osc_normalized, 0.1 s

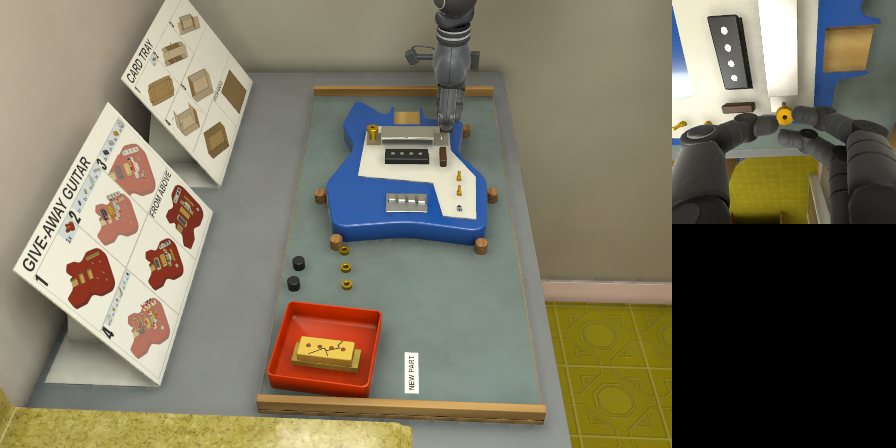R 739 -418 99, -1 0 -100, 17 -99 -1, 6, tips 0 -18 159, 15 18 161, -15 3 157. Base. Camera 490 762 911, 29 -68 -67, -93 -35 -5

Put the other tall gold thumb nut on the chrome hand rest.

[0.005, 0.001, -0.002, 0.000, 0.000, 0.000, 1.00, 0.000, 0.000, 0.000, 0.000, 0.000, 0.000, 0.000, 0.000, 0.000, 0.000, 0.000, 0.000]
